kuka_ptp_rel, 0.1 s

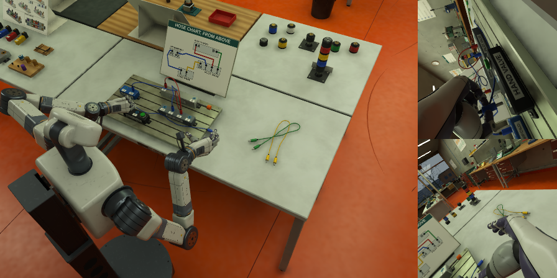R joints 21 9 -21 140 0 -88 95, 520 -82 235, 58 72 -38, 76 -65 -6, 96, tips 15 -12 123, 21 106 124, 4 106 125, -13 107 122, -28 104 102. L joints 77 97 -109 129 -26 -29 33, 491 421 93, 75 51 -41, -57 82 0, 1, tips 19 -35 106, 19 -57 108, 6 -45 63, -10 -43 56, -22 -42 51. Torso joints 631. Base. Camera -107 -803 1400, 42 46 -78, 70 -71 -4

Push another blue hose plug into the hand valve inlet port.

L: PTP_REL {A1 -0.09, A2 -0.36, A3 -0.16, A4 -0.17, A5 -0.34, A6 -0.27, A7 0.33}
L: GRIP(0.0)
